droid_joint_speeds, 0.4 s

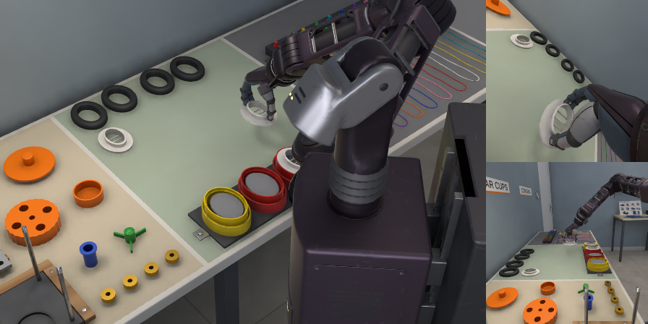R joints 57 126 -96 112 52 -26 65, 202 -583 85, 0 -1 -100, 69 -72 0, 55, tips 13 5 105, 20 74 106, 5 73 105, -8 34 48, -18 34 44. Torso joints 627. Base. Camera 123 659 1061, 7 -74 -67, -100 -8 -1

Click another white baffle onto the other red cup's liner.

[0.17, 0.57, -0.44, 0.41, -0.36, 0.25, -0.05, 0.50, 0.000, 0.000, 0.000, 0.000, 0.000, 0.000, 0.000, 0.000, 0.000, 0.000, 0.000, 0.000, 0.000, 0.000, 0.000, 0.000, 0.000, 0.000, 0.000]
